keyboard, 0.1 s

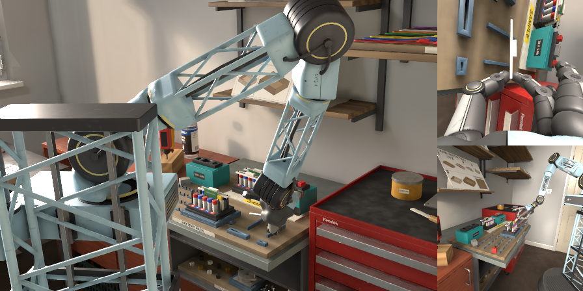R 158 689 1403, 14 66 73, 43 -71 56, 0, tips 0 -11 175, 30 98 175, 0 10 177, -30 95 177. Base. Camera 1633, -1 31 95, 100 4 0

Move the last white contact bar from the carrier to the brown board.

> f2
